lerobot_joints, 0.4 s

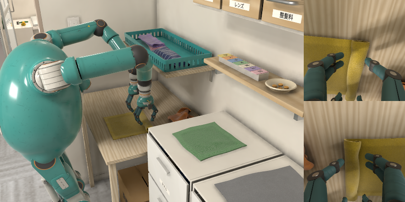R joints 104 29 -117 87 105 -47 -109, 459 -45 49, 2 3 -100, -100 1 -2, 51, tips 0 -34 146, 12 33 146, -12 35 147. L joints 103 38 -119 90 -76 45 64, 467 109 49, 1 -4 -100, 100 0 1, 50, tips 0 34 146, 12 -33 146, -12 -34 147. Torso joints 485. Base. Camera -68 -1414 868, 34 83 -43, 92 -39 -3
{"right_j1.pos": 104.2, "right_j2.pos": 29.2, "right_j3.pos": -117.5, "right_j4.pos": 86.8, "right_j5.pos": 104.8, "right_j6.pos": -46.5, "right_j7.pos": -109.2, "right_grip.pos": 40, "right_thumb_x.pos": 0.0, "right_thumb_y.pos": -33.7, "right_thumb_z.pos": 145.6, "right_index_x.pos": 11.5, "right_index_y.pos": 33.2, "right_index_z.pos": 146.3, "right_middle_x.pos": -11.5, "right_middle_y.pos": 34.9, "right_middle_z.pos": 146.5, "left_j1.pos": 102.6, "left_j2.pos": 38.4, "left_j3.pos": -118.7, "left_j4.pos": 90.4, "left_j5.pos": -76.1, "left_j6.pos": 45.3, "left_j7.pos": 64.1, "left_grip.pos": 40, "left_thumb_x.pos": 0.0, "left_thumb_y.pos": 34.0, "left_thumb_z.pos": 145.7, "left_index_x.pos": 11.5, "left_index_y.pos": -32.8, "left_index_z.pos": 146.5, "left_middle_x.pos": -11.5, "left_middle_y.pos": -33.7, "left_middle_z.pos": 146.5, "t1.pos": 484.6, "forward.pos": 0.0, "left.pos": 0.0, "turn_left.pos": 0.0}

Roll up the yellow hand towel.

{"right_j1.pos": 103.2, "right_j2.pos": 28.8, "right_j3.pos": -116.5, "right_j4.pos": 83.8, "right_j5.pos": 105.7, "right_j6.pos": -47.8, "right_j7.pos": -111.9, "right_grip.pos": 29, "right_thumb_x.pos": 0.0, "right_thumb_y.pos": -26.3, "right_thumb_z.pos": 145.6, "right_index_x.pos": 11.5, "right_index_y.pos": 25.5, "right_index_z.pos": 146.4, "right_middle_x.pos": -11.5, "right_middle_y.pos": 27.2, "right_middle_z.pos": 146.6, "left_j1.pos": 101.6, "left_j2.pos": 37.8, "left_j3.pos": -117.8, "left_j4.pos": 87.2, "left_j5.pos": -74.8, "left_j6.pos": 46.4, "left_j7.pos": 61.5, "left_grip.pos": 29, "left_thumb_x.pos": 0.0, "left_thumb_y.pos": 26.2, "left_thumb_z.pos": 145.7, "left_index_x.pos": 11.5, "left_index_y.pos": -25.1, "left_index_z.pos": 146.5, "left_middle_x.pos": -11.5, "left_middle_y.pos": -26.1, "left_middle_z.pos": 146.6, "t1.pos": 484.6, "forward.pos": -0.2, "left.pos": -0.1, "turn_left.pos": 0.0}
